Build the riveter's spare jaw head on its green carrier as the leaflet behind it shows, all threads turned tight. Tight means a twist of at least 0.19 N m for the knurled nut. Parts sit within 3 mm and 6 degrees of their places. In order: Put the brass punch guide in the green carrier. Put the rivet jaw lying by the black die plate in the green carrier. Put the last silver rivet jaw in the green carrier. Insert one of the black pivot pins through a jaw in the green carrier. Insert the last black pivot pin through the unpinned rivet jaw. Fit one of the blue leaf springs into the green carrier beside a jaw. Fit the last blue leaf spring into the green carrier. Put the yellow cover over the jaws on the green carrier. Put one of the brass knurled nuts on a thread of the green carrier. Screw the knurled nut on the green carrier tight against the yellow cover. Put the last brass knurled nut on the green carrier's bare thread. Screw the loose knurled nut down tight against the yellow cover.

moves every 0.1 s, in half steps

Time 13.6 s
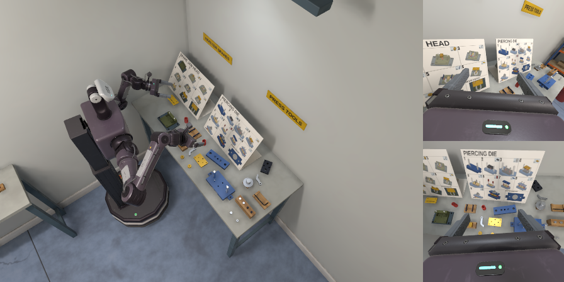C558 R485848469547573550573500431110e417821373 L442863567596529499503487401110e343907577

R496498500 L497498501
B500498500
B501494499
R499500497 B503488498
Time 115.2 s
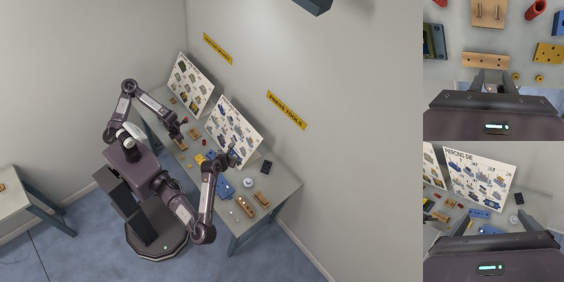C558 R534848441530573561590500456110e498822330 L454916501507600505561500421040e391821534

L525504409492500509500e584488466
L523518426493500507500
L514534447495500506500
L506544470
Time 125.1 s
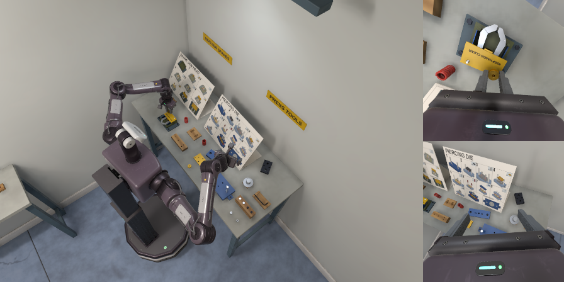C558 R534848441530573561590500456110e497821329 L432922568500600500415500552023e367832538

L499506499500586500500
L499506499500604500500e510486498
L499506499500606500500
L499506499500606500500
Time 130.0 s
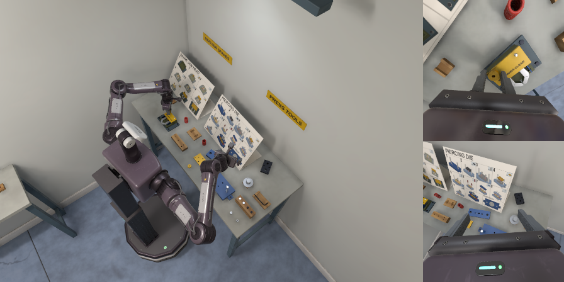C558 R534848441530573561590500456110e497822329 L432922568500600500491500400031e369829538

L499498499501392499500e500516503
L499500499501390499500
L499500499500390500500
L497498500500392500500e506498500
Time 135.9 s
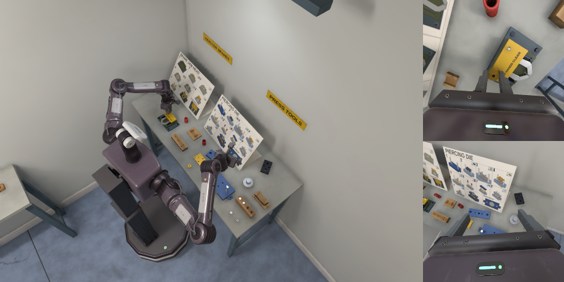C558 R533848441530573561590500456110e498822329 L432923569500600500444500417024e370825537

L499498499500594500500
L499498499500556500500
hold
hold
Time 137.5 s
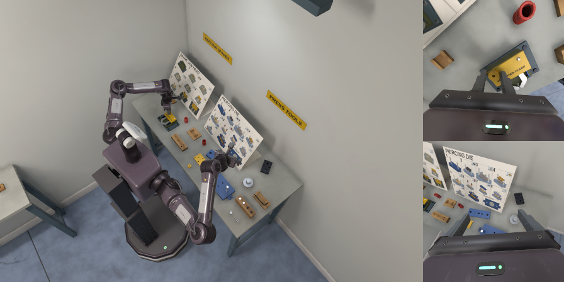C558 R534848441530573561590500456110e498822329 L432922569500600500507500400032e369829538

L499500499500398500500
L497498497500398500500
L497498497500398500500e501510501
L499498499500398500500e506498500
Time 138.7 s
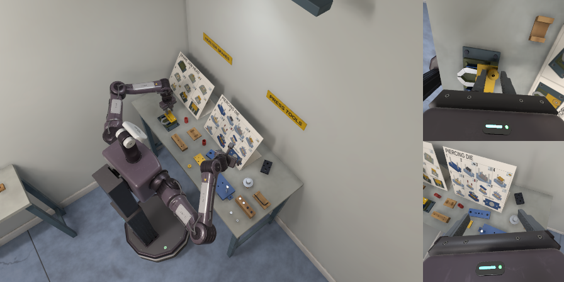C558 R534848441530573561590500456110e498822329 L432922568500600500568500573032e367832538

L499500499500398500500e508494500
L499498499500398500500
L497498497500396500500e507504501
L496500499500396500500e506498500
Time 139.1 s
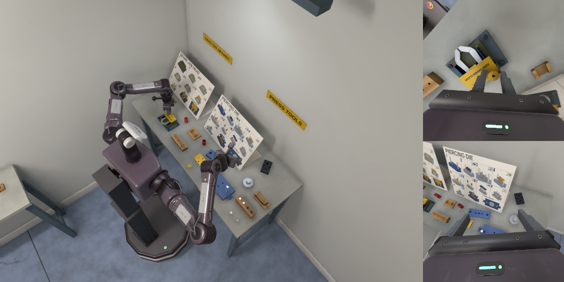C558 R534848441530573561590500456110e498822329 L432923568500600500506500600032e367832538

L500498500500398500500
L499498499500398500500e506496500
L499500499500398500500
L499498499500398500500e504508501
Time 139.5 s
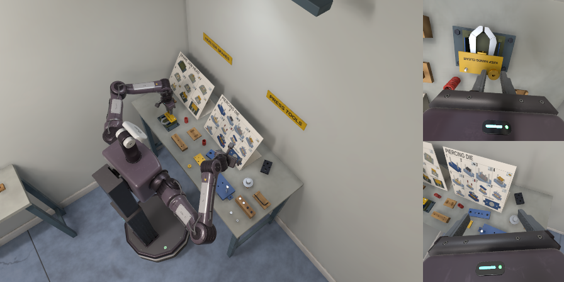C558 R534848441530573561590500456110e498822329 L432922569500600500428500569032e368832538

L497500497499398499500e503498500
L499498499500424497500
L499496499500466500500
hold
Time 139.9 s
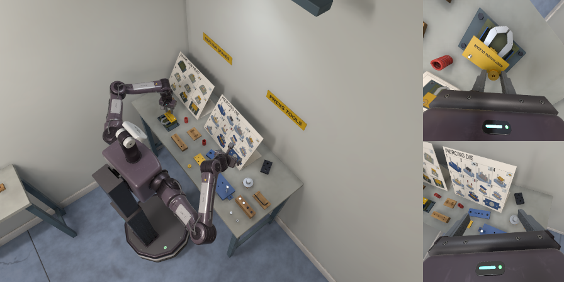C558 R533848441530573561590500456110e498822329 L432922568500600500405500532032e367832538

hold
L499500499500500500468
hold
hold
hold
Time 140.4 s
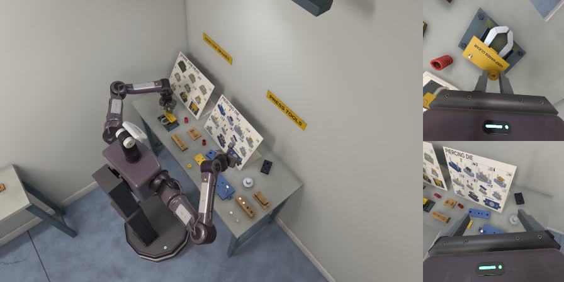C558 R534848441530573561590500456110e498822329 L432922568500600500405500531024e368832538

hold
hold
L499498499501502499500
L499498499501528499500
L499498499500568500500e510486498
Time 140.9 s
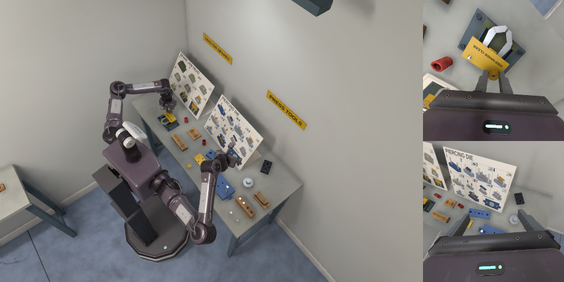C558 R534848441530573561590500456110e498822329 L432922568500600500408500539024e367832538

L499498499500594500500
L499498499500602500500
L499498499500604500500e511484497
L499498499500602500500
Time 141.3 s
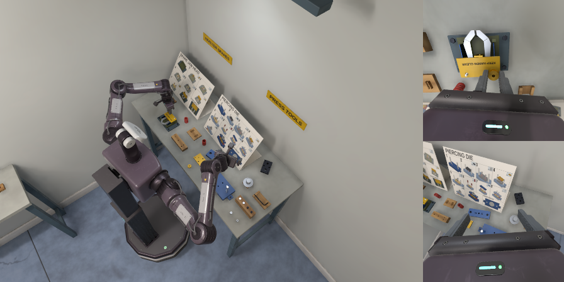C558 R534848441530573561590500456110e498822330 L432922568500600500459500591024e369828538

L499498499500602500500
L499498499500602500500
L499498499500602500500
L499498499500602500500e504502501
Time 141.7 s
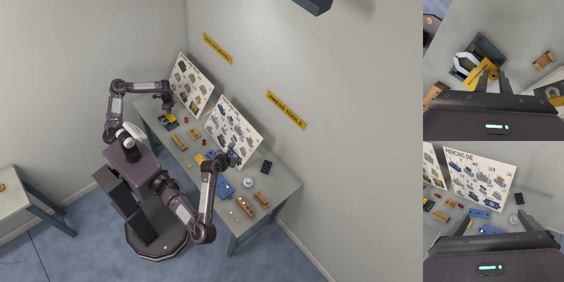C558 R534848441530573561590500456110e498822330 L432922568500600500534500594024e370825537

L499498499500604500500
L499498499500602500500
L499498499500602500500e504506501
L499498499500602500500
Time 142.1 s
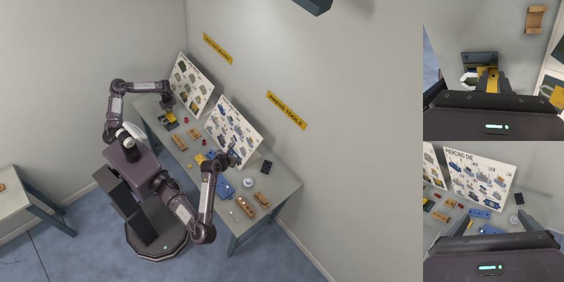C558 R534848441530573561590500456110e498822330 L432922568500600500590500543024e369826537

L499498499500602500500e504504501
L499498499500602500500
L499498499500604500500e506500500
L499498499500604500500
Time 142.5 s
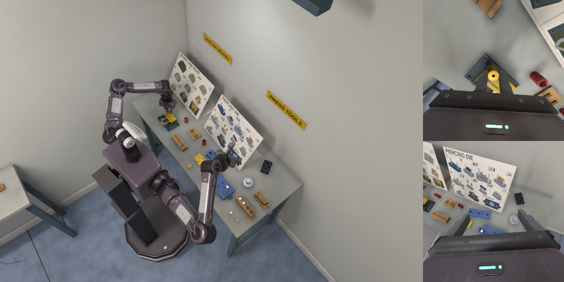C558 R534848441530573561590500456110e498822330 L432923568500600500594500467024e369826537

L499498499500602500500e506500500
L499498499500602500500e501506501
L499498499500602500500
L499498499500602500500e504504501
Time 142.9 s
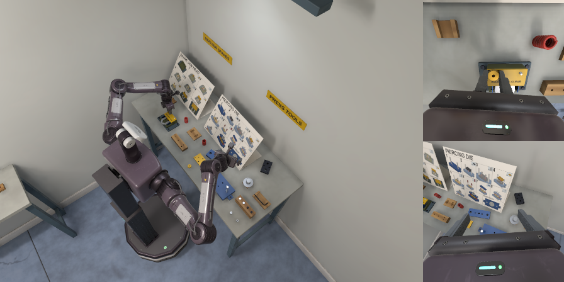C558 R534848441530573561590500456110e498822330 L432923568500600500544500410024e369826537

L499498499500602500500
L499498499500604500500e503500500
L499498499500604500500
L499498499500602500500
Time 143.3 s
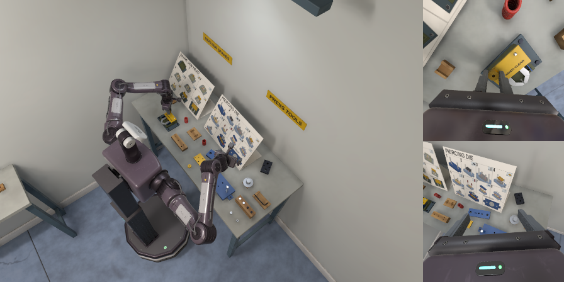C558 R534848441530573561590500456110e498822330 L432923568500600500478500403024e370826537

L499498499500602500500e504504501
L499498499500602500500
L499498499500576500500
L499498499500534500500
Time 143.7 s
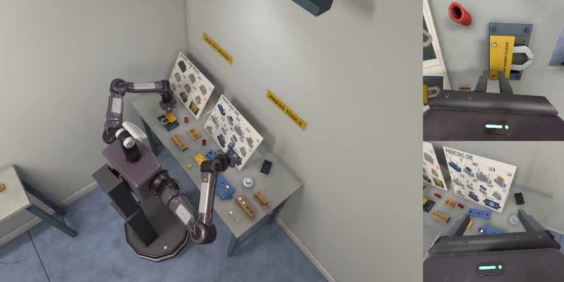C558 R534848441530573561590500456110e498822330 L432923568500600500415500447024e370825537

hold
hold
L499498499500500500510
L499498499500500500508
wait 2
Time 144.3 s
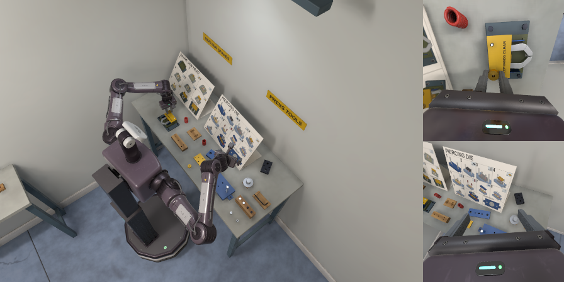C558 R534848441530573561590500456110e498822330 L432923568500600500413500451028e370825537

hold
hold
L499500499500490500500
L499500499500452500500
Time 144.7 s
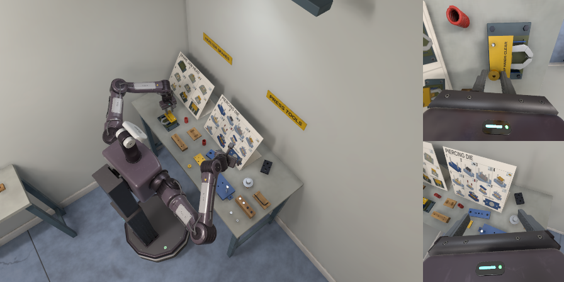C558 R534848441530573561590500456110e498822330 L432923568500600500417500444032e370825537

L496500499500416500500
L496500499500400500500
L499498499500398500500
L499498499500398500500
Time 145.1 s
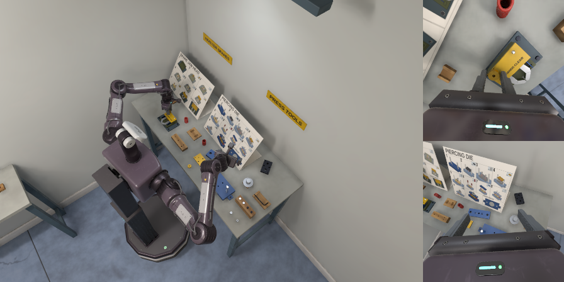C558 R534848441530573561590500456110e498822330 L432923569500600500477500403032e369829538

L499498499500398500500
L499498499500396500500e501510501
Re497494500 L499500499500396500500
L499498499500398500500
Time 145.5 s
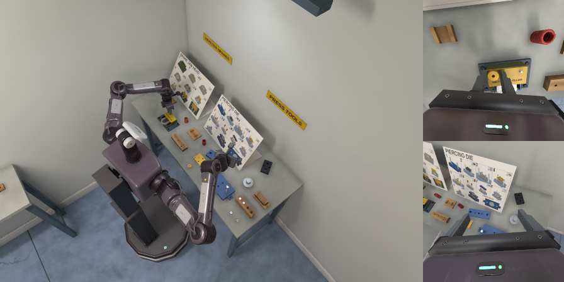C558 R534848441530573561590500456110e498822329 L432923568500600499553500415032e368832538

L497498497500398500500e503498500
L497500497500398500500
L500498500501398499500e506496500
L497500500500396500500
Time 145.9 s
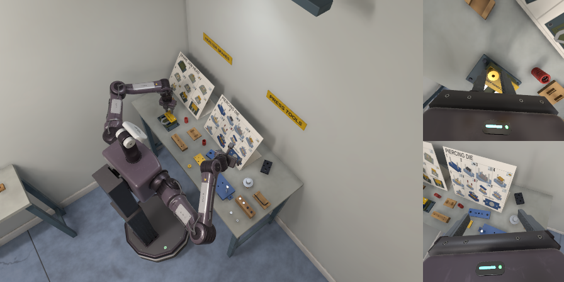C558 R534848441530573561590500456110e497822329 L432923569501600500597499476032e367832538

L499498499500396500500e504506501
L497498497500398500500e506496500
L499498499500398500500
L499498499500396500500e507504501
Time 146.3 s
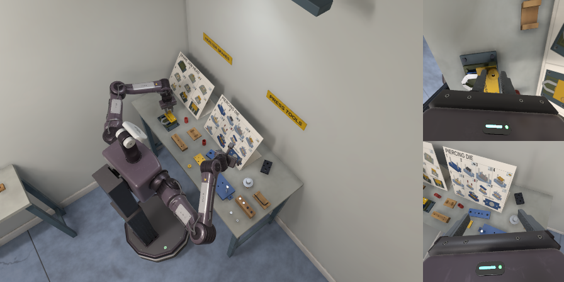C558 R534848441530573561590500456110e497822329 L432922568500600500586500552032e367832538

L499500499500398500500e508496500
L499498499500398500500
L499498499500398500500e506498500
L497498500500396500500
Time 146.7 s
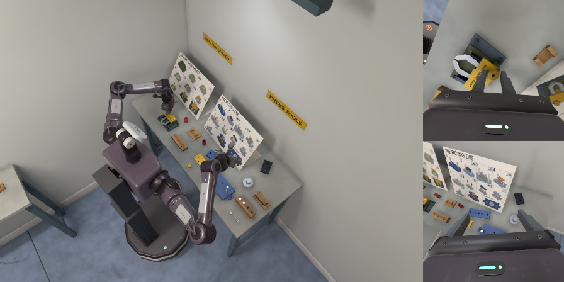C558 R534848441530573561590500456110e497822329 L432923568500600500534500594032e367832538

L499498499500396500500e504504501
L497500497499396499500e506496500
L499498499499398499500
L499498499500398500500e504506501
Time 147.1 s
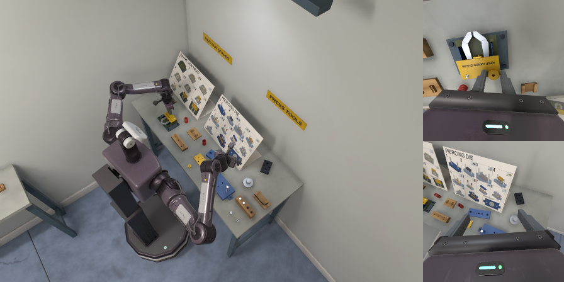C558 R533848441530573561590500456110e497822329 L432922568500600500458500591032e367832538

L499498499500398500500e506496500
L499498499500398500500
L499498499500406500500
L496500499500444500500
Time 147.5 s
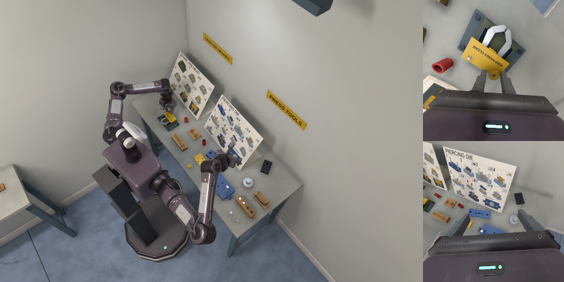C558 R534848441530573561590500456110e498822329 L432922568500600500407500538032e367833539

L496500499500482500500
L499498499
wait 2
L499500499500500500468
Le506494500
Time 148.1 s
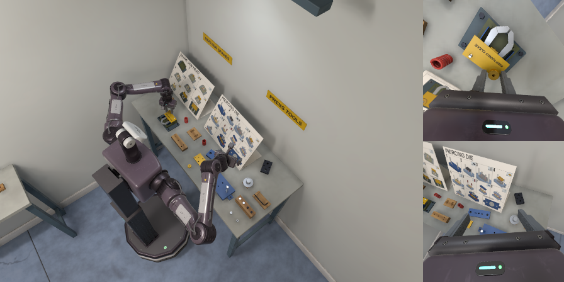C558 R534848441530573561590500456110e498822329 L432922569500600500405500530032e367833539

hold
hold
hold
hold
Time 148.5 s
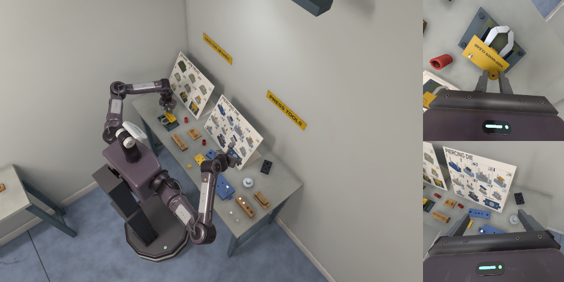C558 R534848441530573561590500456110e498822329 L432922569500600500405500530023e368832539

hold
L499498499500528500500
L499498499500568500500
L499498499500594500500
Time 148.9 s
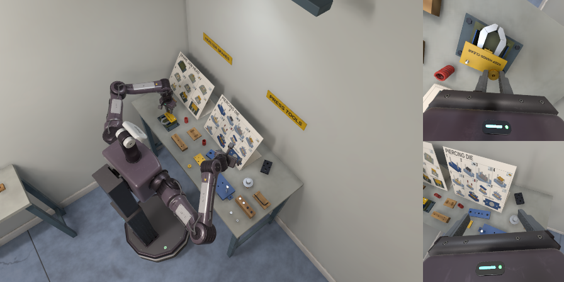C558 R534848441530573561590500456110e498822329 L432922569500600500415500552023e368832538

L499498499500602500500e508480497
L499498499500602500500
L499498499500602500500
L499498499500604500500
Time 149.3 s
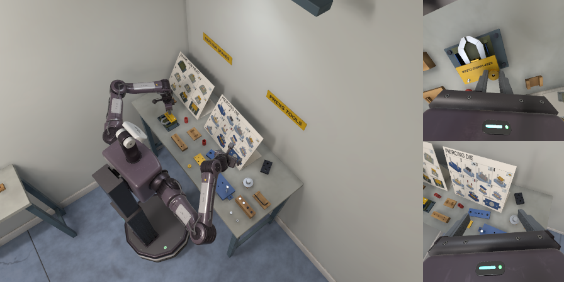C558 R534848441530573561590500456110e498822329 L432923568500600500475500597023e368829538

L499498499500604500500e511482497
L499498499500602500500
L499498499500602500500e504494498
L499498499500602500500
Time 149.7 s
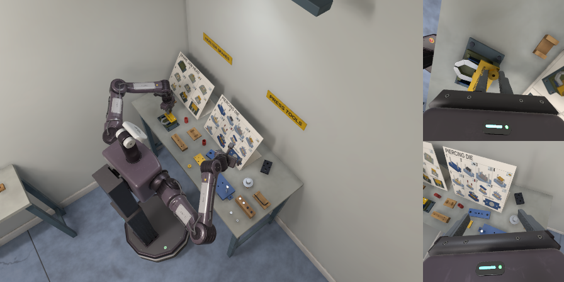C558 R534848441530573561590500456110e498822329 L432923568500600500551500586023e369826537

L499498499500602500500e504504501
L499498499500602500500
L499498499500602500500e507504501
L499498499500602500500
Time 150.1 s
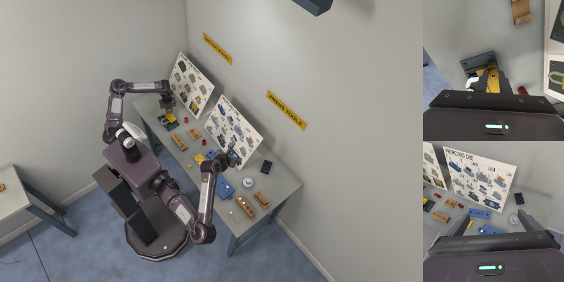C558 R533848441530573561590500456110e498822329 L432923568500600500599500517023e369826537

L499498499500602500500
L499498499500604500500e504504501
L499498499500604500500
L499498499500602500500e504504501
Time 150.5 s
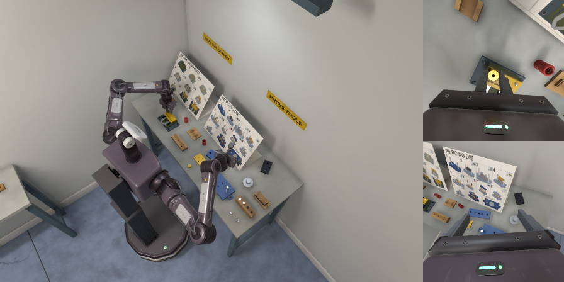C558 R533848441530573561590500456110e498822329 L432923568500600500582500443023e369826537

L499498499500602500500
L499498499501602499500e504504501
L499498499501602499500
L499498499500602500500e506502500
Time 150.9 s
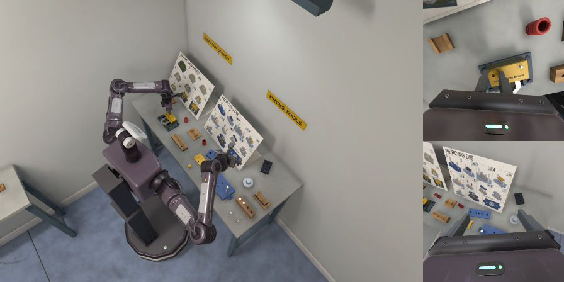C558 R533848441530573561590500456110e498822329 L432923568500600500519500402023e369826537

L499498499500604500500
L499498499500604500500e506500500
L499498499500602500500e506508503
L499498499500602500500
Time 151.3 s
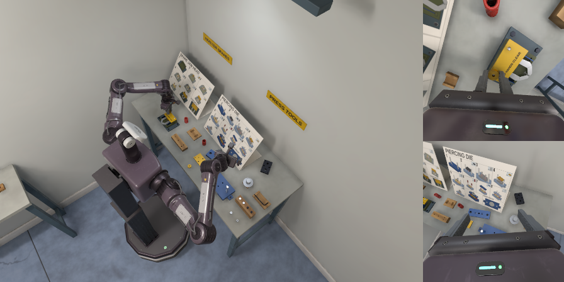C558 R534848441530573561590500456110e498822329 L432923569500600500444500417023e369826537

L499498499500602500500
L499498499500576500500
L499498499500534500500
hold
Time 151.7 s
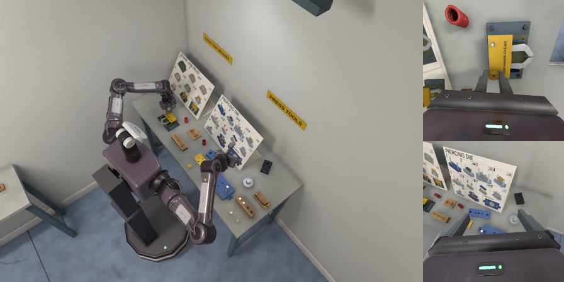C558 R534848441530573561590500456110e498822329 L432923569500600500414500449023e370825537

hold
L499498499500500500510
L499498499500500500509
hold
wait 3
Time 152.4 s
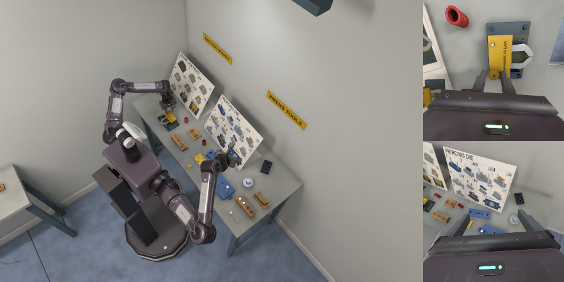C558 R534848441530573561590500456110e498822329 L432923569500600500414500449032e370824537

L499498499500490500500
L499498499500452500500
L497500497500416500500
L497500497500400500500
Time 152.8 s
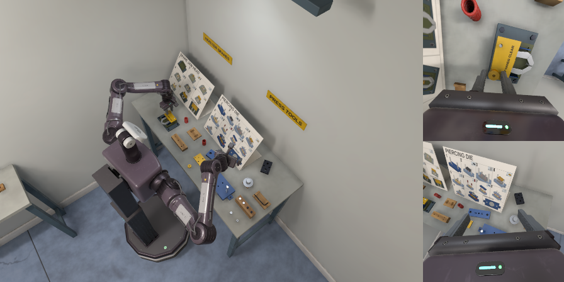C558 R534848441530573561590500456110e498822329 L432923568500600500436500423032e370826538

L499498499500398500500
L499500499501398499500e500512503
L499500499501398499500
L499498499500398500500
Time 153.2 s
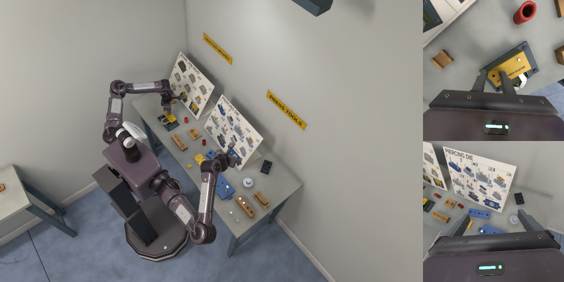C558 R534848441530573561590500456110e498822329 L432923568500600500508500400032e368830538

L497498500500398500500
L499500499500398500500
L499498499500398500500e506500500
L499498499500398500500
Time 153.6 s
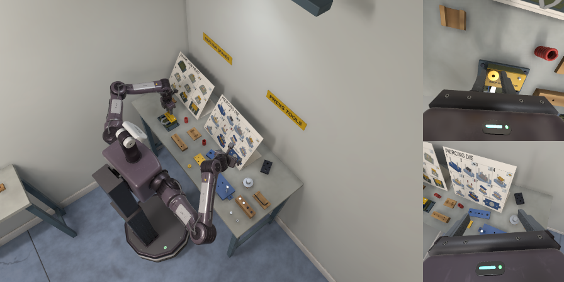C558 R533848441530573561590500456110e498822329 L432923568500600500575500434032e368832538

L499496499500398500500e503500500
L496500499500396500500e506496500
L499498499500398500500
L499498499500398500500e504504501
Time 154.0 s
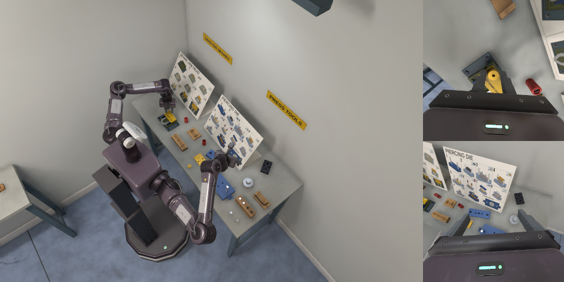C558 R534848441530573561590500456110e498822330 L432923568500600500600500497032e368832538

L499500499500398500500e506496500
L499500499500398500500
L499498499500398500500e507504501
L497498500500396500500e506496500
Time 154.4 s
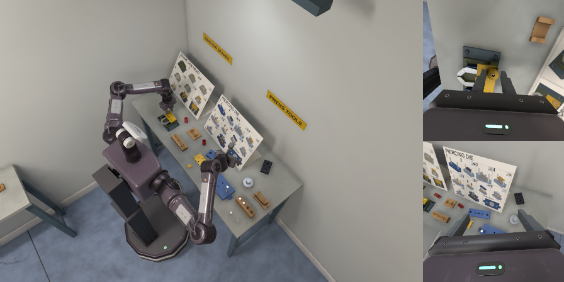C558 R534848441530573561590500456110e498822329 L432923568500600500574500567032e367832539

L499498499500396500500
L497498497500398500500e506498500
L499498499500398500500
L499498499500398500500e507504501
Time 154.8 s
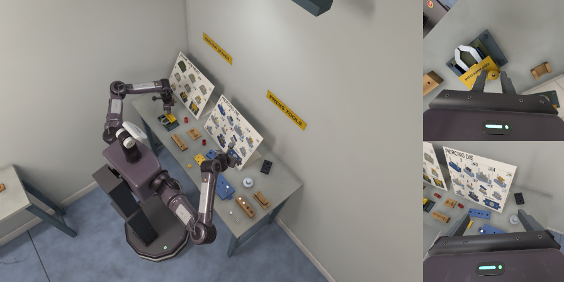C558 R534848441530573561590500456110e498822330 L432922569500600500505500600032e368832538

L497500497500398500500e506496500
L499498499500398500500
L499498499500398500500e507504501
L497500500500398500500e506496500
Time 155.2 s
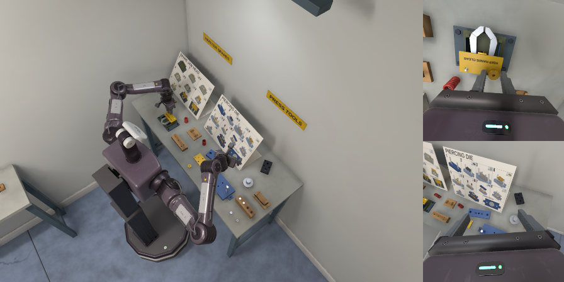C558 R534848441530573561590500456110e498822330 L432922568500600500434500575032e368832539

L499498499501408499500
L499498499500444500500
hold
hold
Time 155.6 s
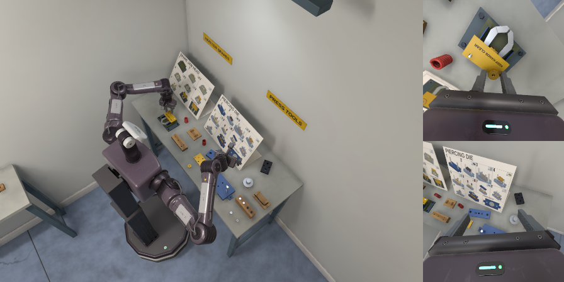C558 R533848441530573561590500456110e498822330 L432922569500600500405500530032e368832539

hold
L497498497501500499468
hold
L499498499
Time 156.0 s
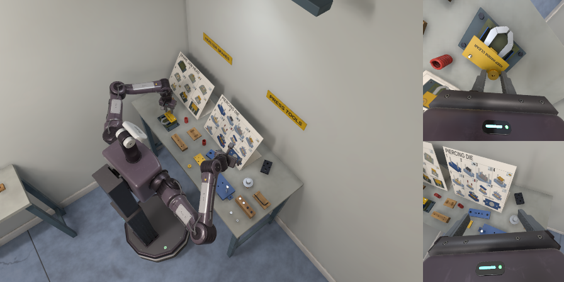C558 R533848441530573561590500456110e498822330 L432922568500600500405500530031e367832539

hold
hold
hold
L499500499500510500500
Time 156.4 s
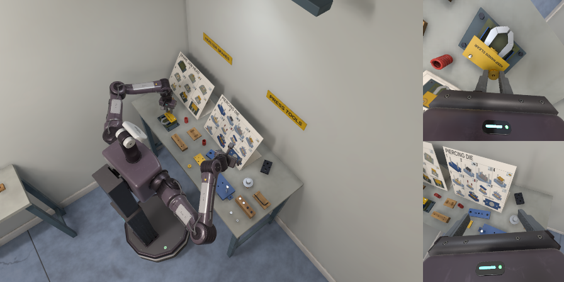C558 R534848441530573561590500456110e498822330 L432922568500600500405500531023e367832539

L499500499500548500500e511492500
L499500499500588500500
L499500499500604500500
L499500499500606500500e511480497
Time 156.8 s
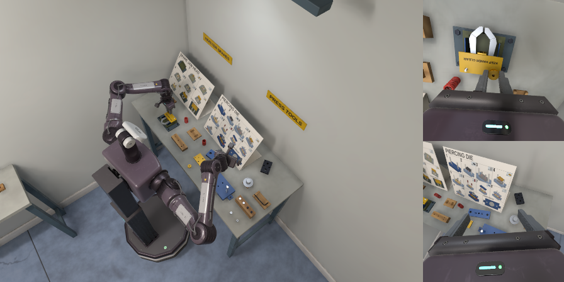C558 R534848441530573561590500456110e498822330 L432922568500600500442500582023e368830538

L499500499500606500500
L499500499500606500500
L499500499500606500500
L499500499500606500500
